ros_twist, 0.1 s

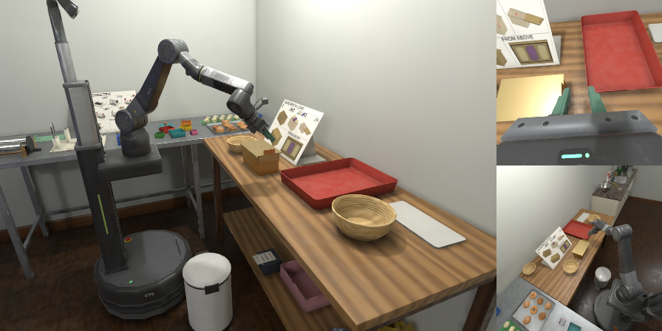R 614 -459 211, 66 1 -75, 1 -100 0, 34. Base. Camera 52 -1597 615, 34 85 -39, 93 -38 -1

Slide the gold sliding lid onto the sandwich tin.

finished: true
